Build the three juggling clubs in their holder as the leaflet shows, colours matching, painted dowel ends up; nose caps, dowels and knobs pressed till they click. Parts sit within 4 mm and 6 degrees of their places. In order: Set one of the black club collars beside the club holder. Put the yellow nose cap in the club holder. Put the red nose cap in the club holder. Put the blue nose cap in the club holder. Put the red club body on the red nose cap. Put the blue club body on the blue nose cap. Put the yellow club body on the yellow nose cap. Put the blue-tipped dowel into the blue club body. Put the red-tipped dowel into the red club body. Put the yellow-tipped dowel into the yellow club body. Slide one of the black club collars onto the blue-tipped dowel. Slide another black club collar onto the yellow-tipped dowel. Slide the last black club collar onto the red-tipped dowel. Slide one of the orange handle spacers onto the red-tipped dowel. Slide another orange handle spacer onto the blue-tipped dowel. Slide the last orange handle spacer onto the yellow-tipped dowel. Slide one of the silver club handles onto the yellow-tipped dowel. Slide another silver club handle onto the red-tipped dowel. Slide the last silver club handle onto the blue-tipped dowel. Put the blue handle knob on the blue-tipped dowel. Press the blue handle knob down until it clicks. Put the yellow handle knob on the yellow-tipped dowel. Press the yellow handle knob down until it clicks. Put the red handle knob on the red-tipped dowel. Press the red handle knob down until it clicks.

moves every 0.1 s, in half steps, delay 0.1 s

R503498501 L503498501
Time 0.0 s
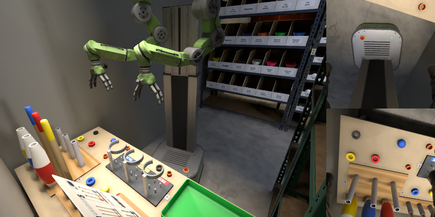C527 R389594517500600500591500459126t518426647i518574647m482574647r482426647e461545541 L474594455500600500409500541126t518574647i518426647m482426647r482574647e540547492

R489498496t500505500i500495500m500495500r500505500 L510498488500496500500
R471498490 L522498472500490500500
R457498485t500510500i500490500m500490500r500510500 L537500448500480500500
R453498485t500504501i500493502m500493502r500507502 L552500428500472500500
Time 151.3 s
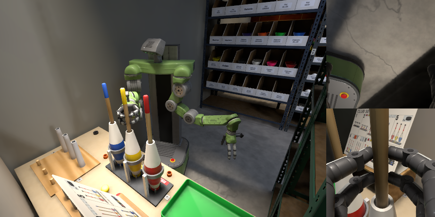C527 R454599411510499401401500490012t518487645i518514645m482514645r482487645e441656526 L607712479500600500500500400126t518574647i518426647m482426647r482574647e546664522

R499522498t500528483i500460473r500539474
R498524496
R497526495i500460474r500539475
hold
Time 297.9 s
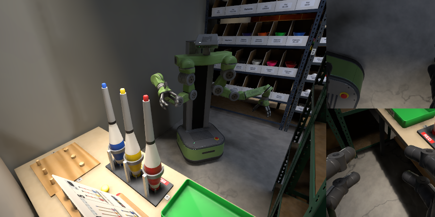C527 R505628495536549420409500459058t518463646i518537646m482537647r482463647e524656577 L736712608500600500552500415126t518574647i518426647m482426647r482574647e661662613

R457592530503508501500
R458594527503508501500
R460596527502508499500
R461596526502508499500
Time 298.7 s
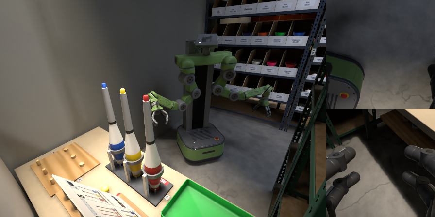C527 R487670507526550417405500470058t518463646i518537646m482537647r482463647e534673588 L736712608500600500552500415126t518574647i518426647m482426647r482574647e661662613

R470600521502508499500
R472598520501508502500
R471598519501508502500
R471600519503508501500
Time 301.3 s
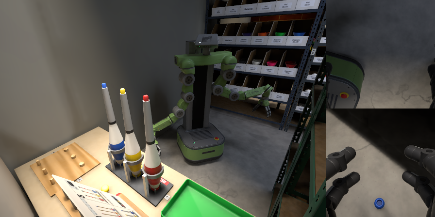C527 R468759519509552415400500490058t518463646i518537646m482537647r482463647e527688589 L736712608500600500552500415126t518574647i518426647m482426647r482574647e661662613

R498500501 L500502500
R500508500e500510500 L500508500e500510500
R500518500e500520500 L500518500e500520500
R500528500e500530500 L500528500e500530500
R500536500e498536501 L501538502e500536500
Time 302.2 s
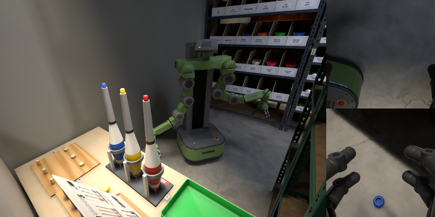C527 R468772519509552415400500490058t518463646i518537646m482537647r482463647e526701589 L736725608500600500552500415126t518574647i518426647m482426647r482574647e661675613

R500542500e500544500 L498544501e500544500
R501542502e500544500 L498542501e500544500
R500542500e500544500 L501542502e500542500
R500542500e500544500 L501542502e500544500
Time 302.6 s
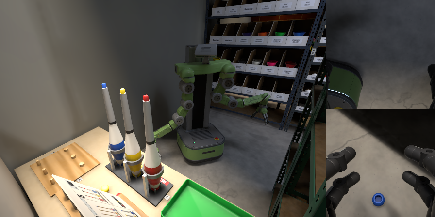C527 R468782519509552415400500490058t518463646i518537646m482537647r482463647e526711589 L736735608500600500552500415126t518574647i518426647m482426647r482574647e661685613

R500542500e500544500 L500542500e500544500
R500542500e500544500 L500542500e500542500
R500544500e500544500 L500544500e500544500
R500542500e500544500 L500544500e500544500
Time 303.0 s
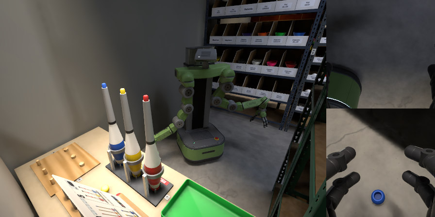C527 R468792519509552415400500490058t518463646i518537646m482537647r482463647e526720589 L736746608500600500552500415126t518574647i518426647m482426647r482574647e661695613

R500542500e500544500 L500542500e500544500
R500540500e500544500 L500540500e500542500
R500542500e500544500 L500542500e500542500
R501542502e500544500 L500544500e500544500
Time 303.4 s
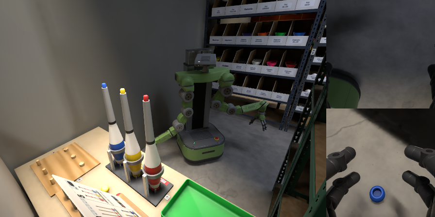C527 R468800519509552415400500490058t518463646i518537646m482537647r482463647e526730589 L736754608500600500552500415126t518574647i518426647m482426647r482574647e661704613

R501544502e500542500 L500544500e500544500
R500540500e500542500 L501540502e500542500
R500540500e500542500 L501540502e500542500
R500538500e500542500 L500538500e500540500
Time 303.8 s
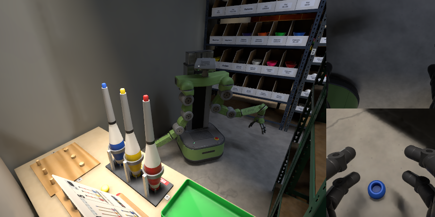C527 R468810519509552415400500490058t518463646i518537646m482537647r482463647e526739589 L736763608500600500552500415126t518574647i518426647m482426647r482574647e661714613

R500530500e505540502 L500530500e500534500
R500520500e505532502 L500520500e500526500
R500510500e503516501 L500510500
hold
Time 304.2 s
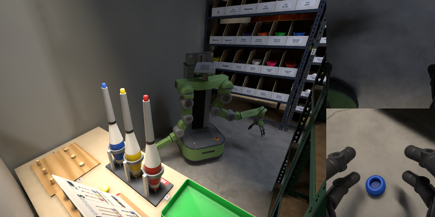C527 R468816519508552415400500490058t518463646i518537646m482537647r482463647e527745589 L736769608500600500552500415126t518574647i518426647m482426647r482574647e661719613

L500500500
hold
R500500500
Rt500501500i500499500m500499500r500501500
R506516499t500502500i500496500m500496500r500504500
R512540497t500500501i500499500m500499500r500501500
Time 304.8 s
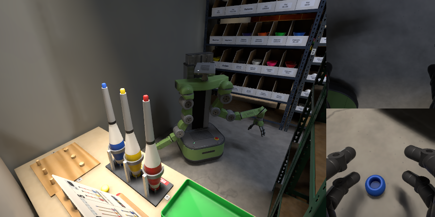C527 R468817519509552415400500490057t518463646i518536646m482536647r482464647e527745589 L736769608500600500552500415126t518574647i518426647m482426647r482574647e661719613

R515554495t500501500i500498500m500498500r500502500
R513558494t500505500i500493499m500493499r500507499
R508552494500500500500t500503500i500497500m500497500r500503500
R503536496t500503500i500497500m500496500r500504500
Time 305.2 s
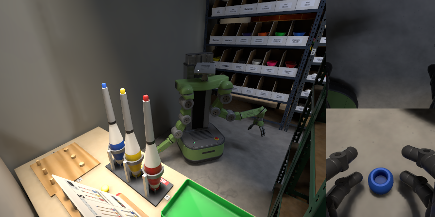C527 R471829518509551414401500490048t518467646i518531646m482531646r482469646e520745587 L736769608500600500552500415126t518574647i518426647m482426647r482574647e661719613

R501520497i500500501m500500501r500500501
R500508500t500506500i500496500m500495500r500505500
R500502500t500505500i500495500m500495500r500505500
R500502500t500505500i500495500m500494500r500505500
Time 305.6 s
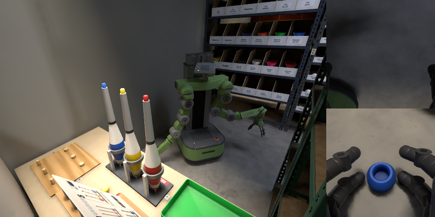C527 R471832517509551415401500490041t518471647i518528647m482528647r482472647e518745586 L736769608500600500552500415126t518574647i518426647m482426647r482574647e661719613

Rt500505500i500495500m500495500r500505500
Rt500501500i500499500m500498500r500502500
Rt500503499i500495499m500493498r500507498
Rt500504499i500492498m500490497r500510497
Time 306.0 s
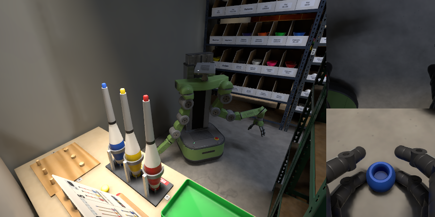C527 R471832517509551415401500490034t518475646i518525646m482526647r482474647e518745586 L736769608500600500552500415126t518574647i518426647m482426647r482574647e661719613

Rt500504499i500493498r500510497
hold
R500498500
R500492500e501494502 L500494500
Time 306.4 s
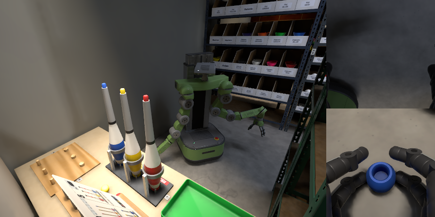C527 R471832517509551415401500490023t518478645i518518645m482526647r482474647e518745586 L736769608500600500552500415126t518574647i518426647m482426647r482574647e661719613

R500484500e500486500 L500484500e500484500
R500474500e498474501 L500474500e500474500
R500466500e497466499 L500468500e500466500
R498458501e500460500 L500460500e500460500
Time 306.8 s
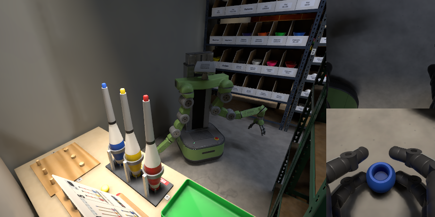C527 R471826517509551415401500490023t518478645i518518644m482526647r482474647e518740586 L736764608500600500552500415126t518574647i518426647m482426647r482574647e661714613

R500450500e508460503 L500452500e500456500
R500446500e512458503 L501446502e500452500
R500450500e505456502 L501450502e500452500
R500452500e501456502 L498454501e500454500
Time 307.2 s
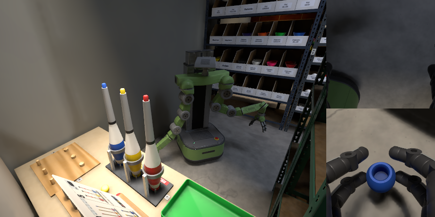C527 R471815517509552415401500490023t518478645i518518644m482526647r482474647e520731586 L736753608500600500552500415126t518574647i518426647m482426647r482574647e661703613

R500454500e498454501 L500456500e500456500
R500452500e500454500 L500454500e500454500
R500454500e500456500 L500454500e500454500
R500458500e497456499 L500458500e500458500
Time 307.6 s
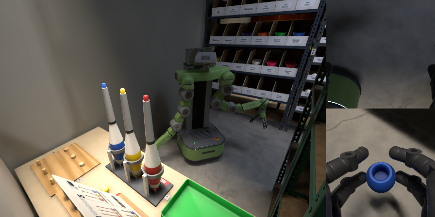C527 R471805517509552415401500490023t518478645i518518644m482526647r482474647e520721586 L736742608500600500552500415126t518574647i518426647m482426647r482574647e661693613

R500458500e497456499 L500460500e500458500
R500456500e500456500 L500458500e500456500
R502456499e500456500 L501456502e500456500
R500456500e500456500 L501456502e500456500
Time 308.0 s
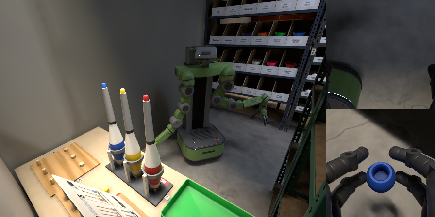C527 R471796517509551415401500490023t518478645i518518644m482526647r482474647e520711586 L736733608500600500552500415126t518574647i518426647m482426647r482574647e661684613

R500456500e500458500 L500456500e500458500
R500458500e500458500 L498458501e500458500
R501458502e498458501 L500458500e500458500
R501456502e500456500 L500458500e500458500
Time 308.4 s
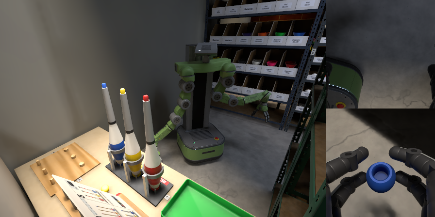C527 R471787517509551415401500490023t518478645i518518644m482526647r482474647e520702586 L736724608500600500552500415126t518574647i518426647m482426647r482574647e661675613

R500456500e497456499 L500458500e500458500
R500456500e497456499 L501458502e500456500
R500456500e500456500 L501456502e500456500
R500456500e500456500 L500456500e500456500
